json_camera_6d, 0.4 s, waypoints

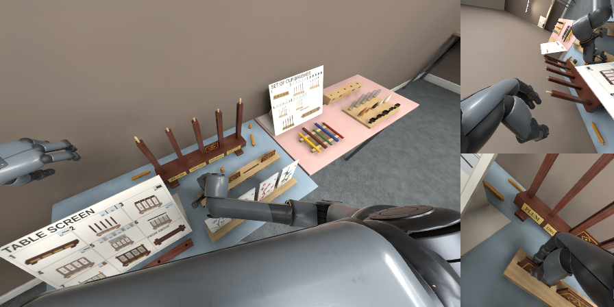R -102 173 696, 7 65 75, -56 -60 57, 0, tips 16 39 123, 24 54 125, 6 55 124, -13 41 62. L -417 25 376, -22 4 98, -72 67 -19, 44, tips 16 -16 123, 26 -77 125, 6 -77 125, -13 -41 67. Base. Head -12 55. Camera 721, 0 -57 -82
{"right": {"position": [-0.102, 0.173, 0.696], "rotation": [-0.827, 0.460, -0.323, -0.558, -0.601, 0.572], "gripper": 0.000, "thumb": [0.016, 0.039, 0.123], "index": [0.024, 0.054, 0.125], "middle": [0.006, 0.055, 0.124], "ring": [-0.013, 0.041, 0.062]}, "left": {"position": [-0.417, 0.025, 0.376], "rotation": [0.661, 0.741, 0.116, -0.718, 0.670, -0.187], "gripper": 0.044, "thumb": [0.016, -0.016, 0.123], "index": [0.026, -0.077, 0.125], "middle": [0.006, -0.077, 0.125], "ring": [-0.013, -0.041, 0.067]}, "base": [0.000, 0.000, 0.000], "head": [-0.208, 0.960]}

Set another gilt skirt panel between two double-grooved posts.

{"right": {"position": [-0.103, 0.151, 0.668], "rotation": [-0.827, 0.461, -0.323, -0.558, -0.600, 0.573], "gripper": 0.000, "thumb": [0.022, 0.073, 0.106], "index": [0.022, 0.034, 0.116], "middle": [0.006, 0.041, 0.116], "ring": [-0.013, 0.041, 0.059]}, "left": {"position": [-0.417, 0.025, 0.376], "rotation": [0.661, 0.741, 0.116, -0.719, 0.670, -0.187], "gripper": 0.045, "thumb": [0.016, -0.017, 0.123], "index": [0.027, -0.077, 0.125], "middle": [0.006, -0.077, 0.125], "ring": [-0.013, -0.040, 0.067]}, "base": [0.000, 0.000, 0.000], "head": [-0.209, 0.960]}
